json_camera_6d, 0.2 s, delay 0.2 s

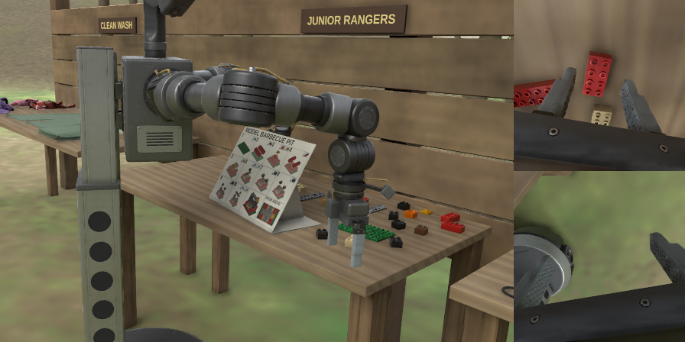R 186 169 1095, -4 97 23, 26 23 -94, 110. L 101 -15 2112, -3 97 24, 90 -7 42, 53. Base. Camera 541, 3 -97 -23
{"right": {"position": [0.186, 0.169, 1.095], "rotation": [0.965, -0.027, 0.262, 0.260, 0.234, -0.937], "gripper": 0.110}, "left": {"position": [0.101, -0.015, 2.112], "rotation": [-0.425, -0.228, 0.876, 0.905, -0.070, 0.420], "gripper": 0.053}, "base": [0.000, 0.000, 0.000]}

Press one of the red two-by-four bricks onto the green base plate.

{"right": {"position": [0.186, 0.169, 1.096], "rotation": [0.965, -0.028, 0.262, 0.261, 0.233, -0.937], "gripper": 0.110}, "left": {"position": [0.101, -0.013, 2.111], "rotation": [-0.443, -0.219, 0.869, 0.896, -0.074, 0.438], "gripper": 0.052}, "base": [0.000, 0.000, 0.000]}
